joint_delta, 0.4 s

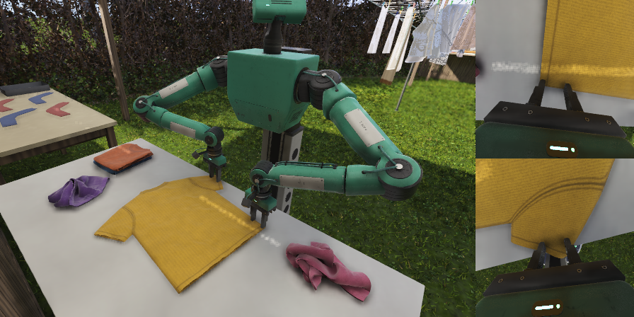R joints 63 35 -109 134 -130 83 -68, 288 -106 814, -1 0 -100, -12 -99 0, 39. L joints 59 53 -94 126 57 -78 69, 391 215 815, 0 0 -100, -12 -99 0, 39. Torso joints 685. Base. Camera 973 573 1461, -68 -54 -49, -64 77 3

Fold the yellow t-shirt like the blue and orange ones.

R499500499498499498498500 L498498499497497501500500 B500500500
